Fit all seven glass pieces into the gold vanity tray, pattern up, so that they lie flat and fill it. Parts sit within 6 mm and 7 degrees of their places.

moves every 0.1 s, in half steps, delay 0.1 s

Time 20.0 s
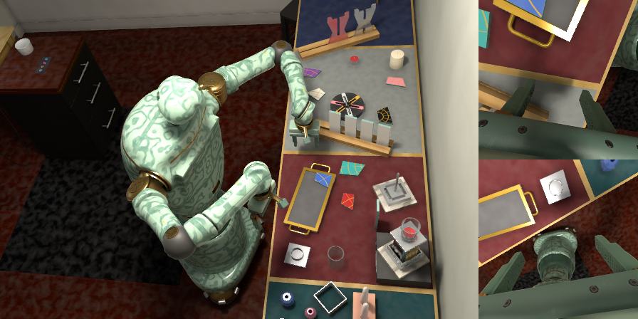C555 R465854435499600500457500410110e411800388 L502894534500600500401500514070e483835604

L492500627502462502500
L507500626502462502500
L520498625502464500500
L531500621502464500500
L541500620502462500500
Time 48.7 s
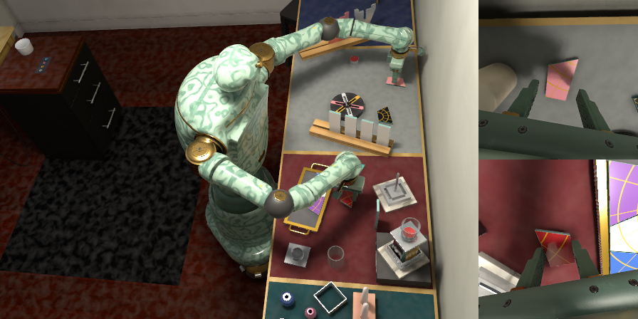C555 R535904473500600500408500540042e477835432 L604902617500600500463500407059e533837629

R477468486500578500500
R475476486500582500500
R471478486502584499500
R468482482500586500500
R465488481501590502500
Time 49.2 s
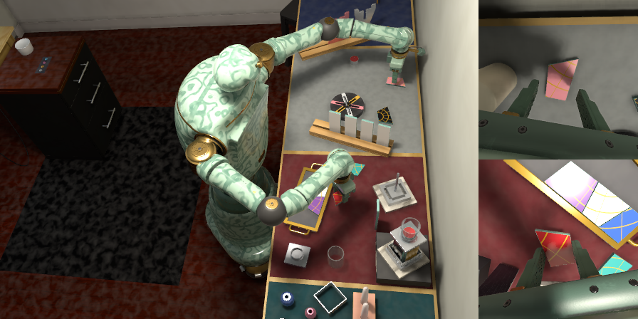C555 R528895469501600500460500591042e471833425 L604902617500600500463500407059e533837629

R463492482501590502500
R463494482500590500500
R463496482500592500500
R463498480501592502500
R463500480501592502500e467530480
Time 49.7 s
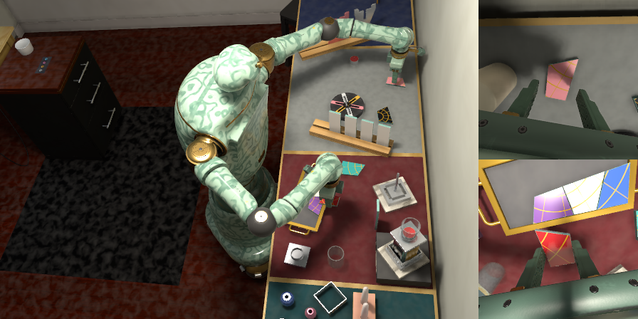C555 R518893464501600500544500590042e463837418 L604902617500600500463500407059e533837629

R463502482500592500500
R463506482500592500500
R463508482500590500500
R465510481502588501500
R468514482502584501500
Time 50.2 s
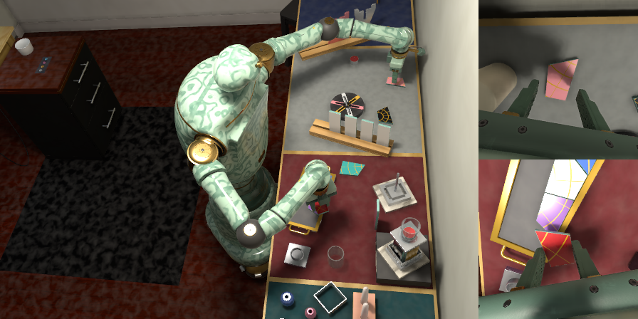C555 R508895459500600499597500524042e453845413 L604902617500600500463500407059e533837629

R470524484500572500500
R473532485500558500500
R479532492501534502500
R488528495
R496518499
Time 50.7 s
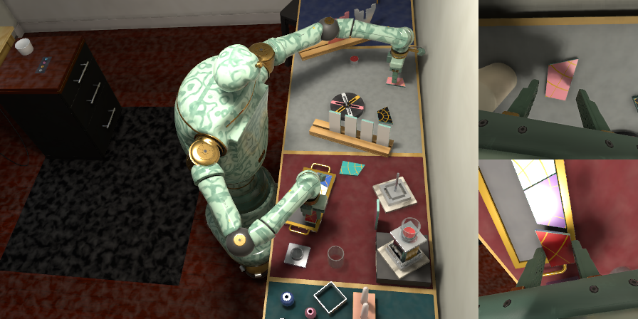C555 R501902455500600500594500465042e444853411 L604902617500600500463500407059e533837629

R500506500499500498500
hold
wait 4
R498498501
hold
hold
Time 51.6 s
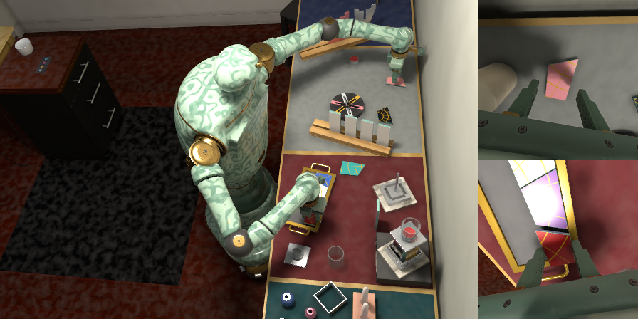C555 R500904454500600500593500464042e443854411 L604902617500600500463500407059e533837629

hold
R499500502
R497504503
R498506501
R498508501
R498508501
R500508500
